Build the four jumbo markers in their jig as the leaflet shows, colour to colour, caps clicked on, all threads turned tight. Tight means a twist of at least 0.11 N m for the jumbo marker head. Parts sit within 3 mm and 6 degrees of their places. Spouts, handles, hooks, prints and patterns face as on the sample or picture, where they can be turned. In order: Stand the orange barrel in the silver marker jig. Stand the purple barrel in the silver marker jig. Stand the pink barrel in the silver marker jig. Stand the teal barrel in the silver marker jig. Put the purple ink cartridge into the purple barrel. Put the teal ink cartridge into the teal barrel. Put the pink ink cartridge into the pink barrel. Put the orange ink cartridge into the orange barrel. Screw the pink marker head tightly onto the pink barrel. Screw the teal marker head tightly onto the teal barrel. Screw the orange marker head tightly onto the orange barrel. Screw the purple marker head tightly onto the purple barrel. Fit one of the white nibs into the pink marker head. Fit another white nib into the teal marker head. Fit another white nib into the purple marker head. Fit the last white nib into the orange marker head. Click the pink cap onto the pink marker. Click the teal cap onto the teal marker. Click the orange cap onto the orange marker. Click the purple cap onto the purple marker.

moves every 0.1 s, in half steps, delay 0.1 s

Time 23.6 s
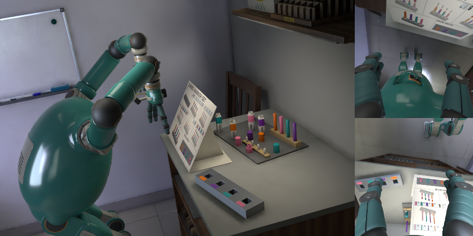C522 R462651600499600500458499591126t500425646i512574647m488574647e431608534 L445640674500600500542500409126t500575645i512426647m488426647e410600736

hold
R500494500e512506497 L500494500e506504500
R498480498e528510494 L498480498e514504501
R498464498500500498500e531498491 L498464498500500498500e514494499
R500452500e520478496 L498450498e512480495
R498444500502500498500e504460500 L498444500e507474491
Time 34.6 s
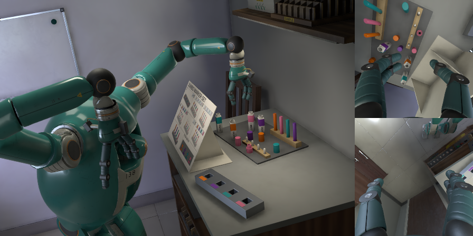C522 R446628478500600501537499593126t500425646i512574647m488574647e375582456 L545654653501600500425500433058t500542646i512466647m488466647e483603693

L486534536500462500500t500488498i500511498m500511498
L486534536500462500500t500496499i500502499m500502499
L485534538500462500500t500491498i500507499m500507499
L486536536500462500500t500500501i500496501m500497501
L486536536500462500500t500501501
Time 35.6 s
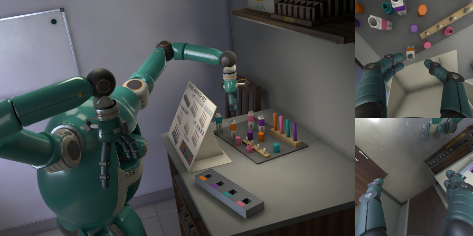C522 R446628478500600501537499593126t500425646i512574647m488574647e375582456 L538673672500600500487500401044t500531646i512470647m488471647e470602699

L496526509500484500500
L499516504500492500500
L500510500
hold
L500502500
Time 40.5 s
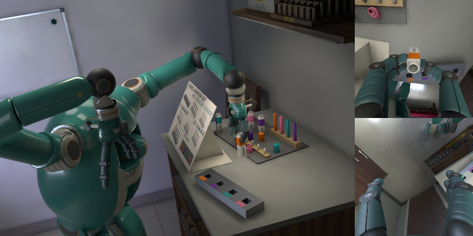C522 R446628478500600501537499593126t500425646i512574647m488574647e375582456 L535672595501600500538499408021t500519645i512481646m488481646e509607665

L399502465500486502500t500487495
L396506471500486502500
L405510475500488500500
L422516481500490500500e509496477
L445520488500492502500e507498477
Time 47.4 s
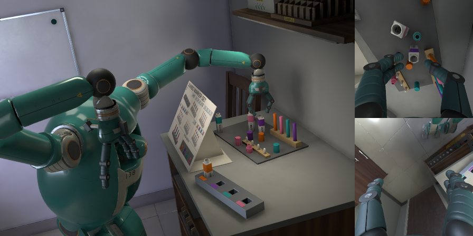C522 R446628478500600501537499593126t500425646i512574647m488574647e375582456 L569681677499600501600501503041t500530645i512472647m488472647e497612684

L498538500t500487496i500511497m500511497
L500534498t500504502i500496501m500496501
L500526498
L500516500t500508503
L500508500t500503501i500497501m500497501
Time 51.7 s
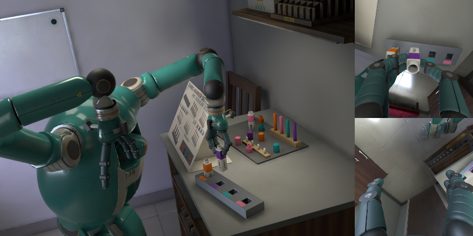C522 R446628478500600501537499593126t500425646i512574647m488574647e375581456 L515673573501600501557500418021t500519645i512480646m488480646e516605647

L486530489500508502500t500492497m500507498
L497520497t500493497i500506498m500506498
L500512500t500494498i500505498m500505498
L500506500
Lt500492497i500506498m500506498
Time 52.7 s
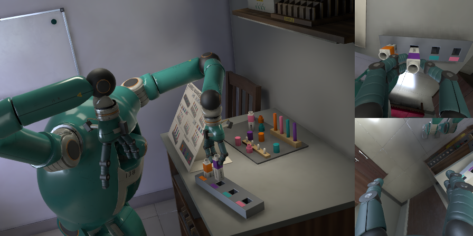C522 R446628478500600501537499593126t500425646i512574647m488574647e375582456 L512679570500600501553501415021t500518645i512480646m488480646e517609643

hold
L500500500500500500500t500489496i500509497
L502504500
L502514498t500491497i500507498m500507498
L500522498
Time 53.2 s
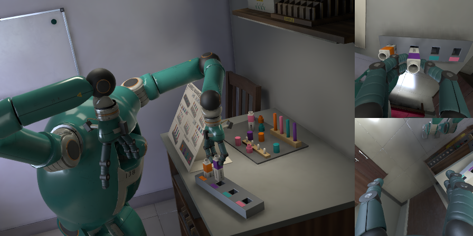C522 R446628478500600501537499593126t500425646i512574647m488574647e375582456 L513680570501600501553500415021t500519645i512481646m488481646e517609643

L500524500502500500500i500506498
L500522500t500492497m500506498
L500520500
L500522500
L500530500m500507498
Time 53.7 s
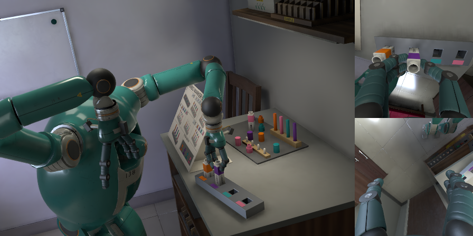C522 R446628478500600501537499593126t500425646i512574647m488574647e375582456 L513686570500600502553501415022t500519645i512480646m488480646e518613641

L500528500
L500520500t500491497i500507498
L500510500
hold
hold
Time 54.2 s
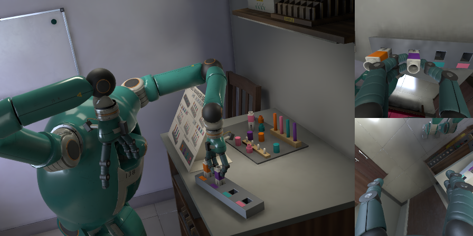C522 R446628478500600501537499593126t500425646i512574647m488574647e375581456 L513691570500600502553501415022t500519645i512480646m488480646e519616641

hold
Lt500495498i500504499m500504499
L500500502t500501500i500501500m500501500
L500498502t500502500i500498500m500498500e500492502
L500492500t500502500i500497500m500497500e498486498
L500480500t500503500i500496500m500496500e498486502
L503464503t500508500i500492500m500492500
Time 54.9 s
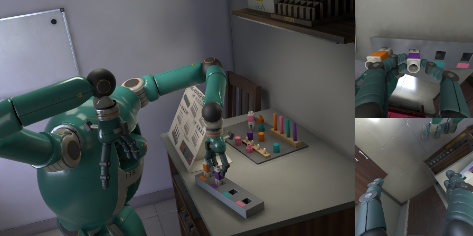C522 R446628478500600501537499593126t500425646i512574647m488574647e375582456 L513690570500600502553501415026t500522646i512478646m488478646e519614641

L515454516500498500500t500509500
L530448531500494500500
L548458552500490500500i500497500m500497500
L562476569500488500500
L571488577500486500500
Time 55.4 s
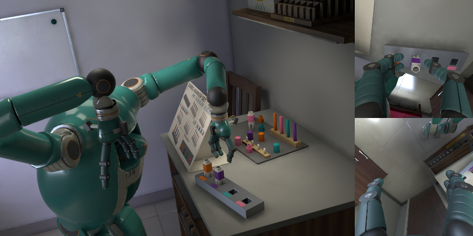C522 R446628478500600501537499593126t500425646i512574647m488574647e375582456 L520679579501600502557501418043t500531646i512471646m488471646e516609649

L573492578500486500500
L571494577500486500500e476494554
L571496577500486500500e477496546
L571496579500486500500e478500542
L566498582500488500500e479502538
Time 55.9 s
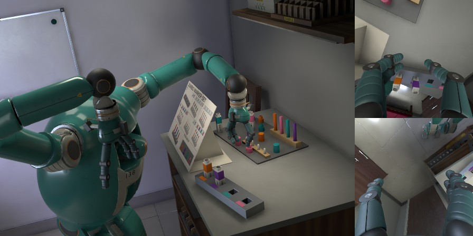C522 R446628478500600501537499593126t500425646i512574647m488574647e375582456 L539677600500600501567501426044t500531646i512470646m488470646e510608665

L563496586500488498500e478498536
L556498590500486498500e478498534
L549496593500486498500
L540498595500486500500
L535494600500486500500
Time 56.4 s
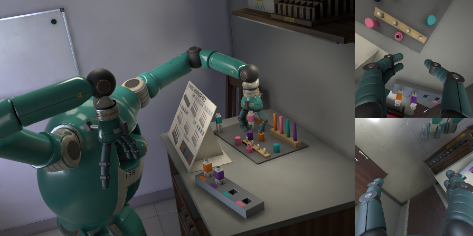C522 R446628478500600501537499593126t500425646i512574647m488574647e375582456 L554676624500600501576501435044t500531646i512470646m488470646e504608675

L526496602500488500500
L518496604500488498500
L510498603502486498500
L508496604502486500500
L503496605500488500500
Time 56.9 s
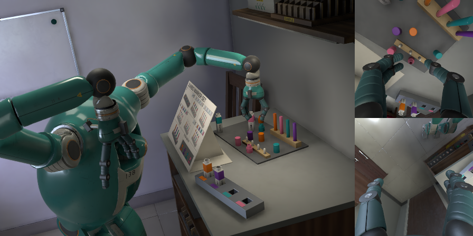C522 R446628478500600501537499593126t500425646i512574647m488574647e375582456 L559675652500600501583501445044t500531646i512470646m488470646e495608684

L501498605500486500500
L501500605500486500500
L502502603500488500500
L500504600502488498500
L501512586502488498500
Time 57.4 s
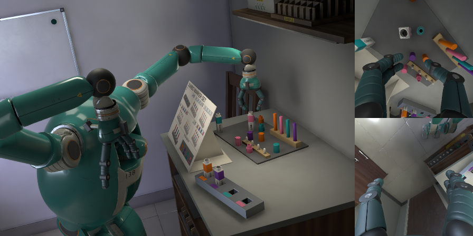C522 R446628478500600501537499593126t500425646i512574647m488574647e375582456 L560674680499600500589501455044t500531646i512470646m488470646e488608691

L500516566500490500500
L500520537
L500520516
L501514504
L500508500
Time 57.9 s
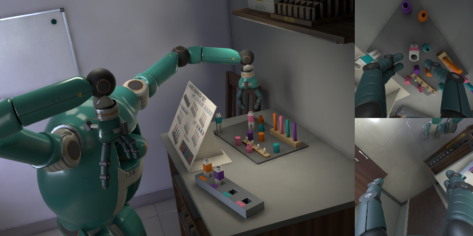C522 R446628478500600501537499593126t500425646i512574647m488574647e375582456 L560679692499600501592501460044t500531646i512470646m488470646e487609692

hold
L500502500
L500502500500498500500
hold
hold
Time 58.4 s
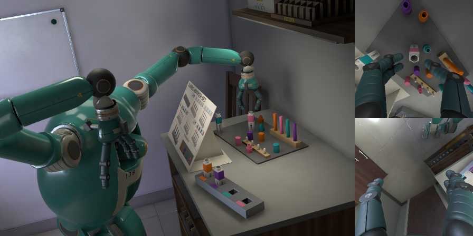C522 R446628478500600501537499593126t500425646i512574647m488574647e375582456 L560680692499600501592501461044t500531646i512470646m488470646e487609692

hold
L500510500500498500500t500497499i500502500m500502500
L500522500500496500500t500486496i500510498m500510498
L500534500t500495499i500504499m500503499e506498493
L500540500500498500500t500485496i500512497m500512497e508500493
L500532498t500506502i500497501m500497501e504508499
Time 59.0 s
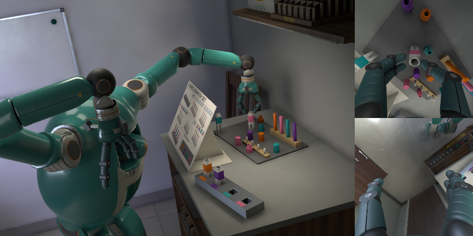C522 R446628478500600501537499593126t500425646i512574647m488574647e375582456 L560685692499600501593501463030t500523643i512476645m488476645e488610691

L498526500
L500516500t500510503i500493502m500494502
L502510500t500504501i500497501
L500504500
hold
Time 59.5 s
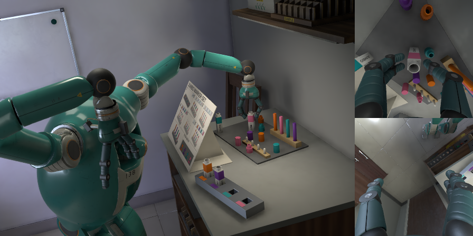C522 R446628478500600501537499593126t500425646i512574647m488574647e375582456 L560690692499600501593501463039t500529646i512473647m488473647e489611691

hold
hold
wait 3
Lt500496500i500504500m500504500
Lt500495500i500505500m500505500
Lt500495500i500505500m500505500
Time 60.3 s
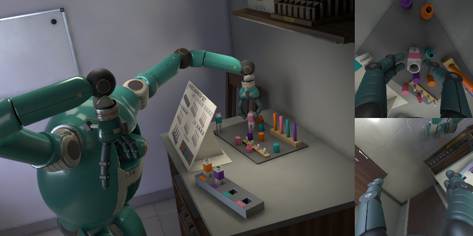C522 R446628478500600501537499593126t500425646i512574647m488574647e375582456 L560690692499600501593501463035t500527646i512474647m488474647e489611691

Lt500495500i500505500m500505500
Lt500496499i500503499m500503499
Lt500482493i500514495m500514495
Lt500496499i500503499m500503499
Lt500488496i500510497m500510497
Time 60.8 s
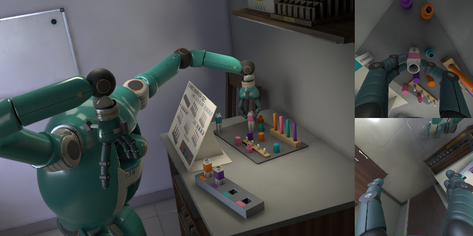C522 R446628478500600501537499593126t500425646i512574647m488574647e375582456 L560690692499600501593501463022t500519644i512481646m488481646e489611691

Lt500478491i500517494m500517494
Lt500474487i500521492m500521492
L500496500t500476489i500520493m500519493
L500482498t500478490i500518494m500518494
L500466492500504500500t500480491i500517494m500517494
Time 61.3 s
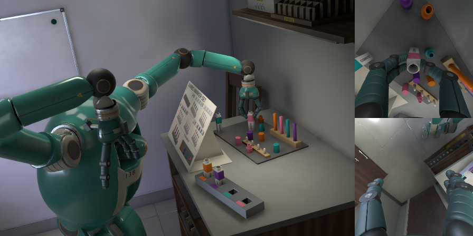C522 R446628478500600501537499593126t500425646i512574647m488574647e375582456 L560690692499600501593501463020t500518644i512481646m488481646e489611691

L499452469500508500500t500482492i500516494m500516494
L498444442500510500500t500483493i500514495m500514495
L500452416500510500500t500484494
L497468401500512500500t500485494i500513496m500513496
L497482393500512500500
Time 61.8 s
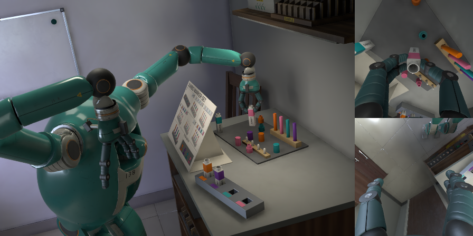C522 R446628478500600501537499593126t500425646i512574647m488574647e375582456 L559678678500600501590500456021t500519645i512481646m488481646e487608691

L498490391500512500500t500486494i500512496m500512496
L498494389500512500500t500487495m500511496
L498496389500512500500i500511496e532496466
L498498391500512502500
L496496390498512502500
